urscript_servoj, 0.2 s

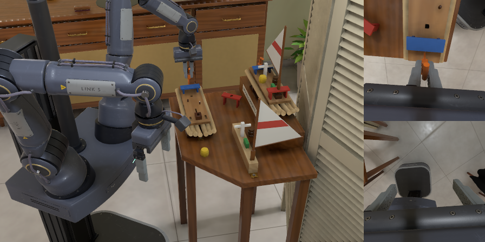R joints -14 11 6 92 -20 85 23, 407 -180 303, 0 0 -100, 0 -100 0, 110. L joints 9 -2 -52 115 -15 50 -111, 188 509 130, 0 0 -100, -84 -55 0, 11. Torso joints 486. Base. Camera 812 -841 990, -36 72 -59, 91 41 -4
servoj([-0.2357, 0.1837, 0.1119, 1.6048, -0.3498, 1.4848, 0.4008]) # right
rq_move(0) # right
servoj([0.1615, -0.0407, -0.9103, 2.0011, -0.2588, 0.8667, -1.9313]) # left
rq_move(230) # left
set_torso([0.486])
set_base([0.000, 0.000, 0.0000])

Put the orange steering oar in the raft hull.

servoj([0.1649, -0.0241, -0.9172, 2.0061, -0.2425, 0.8489, -1.9447]) # left
rq_move(255) # left
